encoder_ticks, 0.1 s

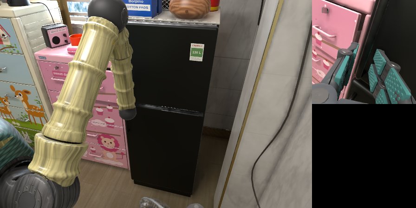R joints 140 6 2 127 -32 68 3, 777 -128 955, 87 47 -14, 47 -88 -1, 30. Torso joints 525. Camera -159 -578 1557, 80 22 -55, 26 -97 0
3642,2112,2066,3493,1686,2820,2078,30,525

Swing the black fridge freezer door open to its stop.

3641,2108,2070,3484,1692,2811,2081,0,525
